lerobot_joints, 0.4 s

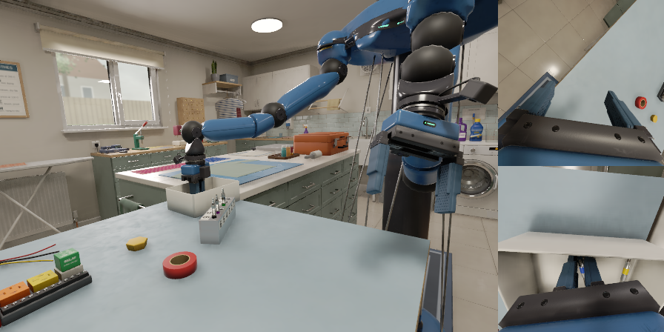R joints -12 55 32 0 -88 -126, 701 -86 16, 0 0 -100, -67 -74 0, 17. L joints 34 10 131 1 -111 -144, 442 459 143, 42 27 -87, 87 -39 30, 94. Torso joints 695. Camera 775 722 256, -30 -94 -17, -95 31 -4
{"right_j1.pos": -11.8, "right_j2.pos": 55.3, "right_j3.pos": 32.4, "right_j4.pos": 0.0, "right_j5.pos": -87.8, "right_j6.pos": -126.0, "right_grip.pos": 18, "left_j1.pos": 34.3, "left_j2.pos": 9.6, "left_j3.pos": 131.4, "left_j4.pos": 0.9, "left_j5.pos": -111.1, "left_j6.pos": -144.1, "left_grip.pos": 100, "t1.pos": 695.0}

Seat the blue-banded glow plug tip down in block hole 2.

{"right_j1.pos": -11.7, "right_j2.pos": 55.4, "right_j3.pos": 32.1, "right_j4.pos": 0.0, "right_j5.pos": -87.5, "right_j6.pos": -126.1, "right_grip.pos": 0, "left_j1.pos": 34.3, "left_j2.pos": 9.6, "left_j3.pos": 131.3, "left_j4.pos": 0.8, "left_j5.pos": -111.2, "left_j6.pos": -144.1, "left_grip.pos": 100, "t1.pos": 694.9}
